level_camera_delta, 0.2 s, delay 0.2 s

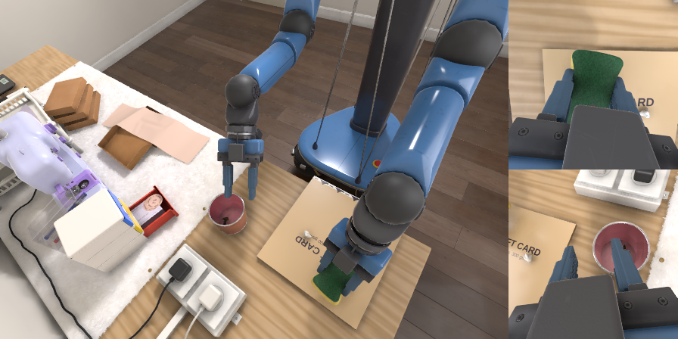R -104 519 291, -12 67 -74, -99 0 16, 46. L 86 563 113, -30 91 -29, -69 0 72, 48. Camera 1382, -11 82 56, 99 14 0

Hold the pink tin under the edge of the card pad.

R499506494 L500499500500500500498
